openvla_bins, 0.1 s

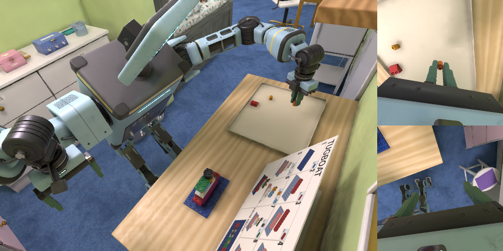R -291 169 572, 11 69 71, -66 59 -47, 110. L 456 -103 913, 12 70 71, 41 61 -68, 14. Base. Camera 718, -11 -69 -71

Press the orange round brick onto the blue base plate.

128 128 128 128 128 128 255 111 137 117 128 128 128 0 128 128 128
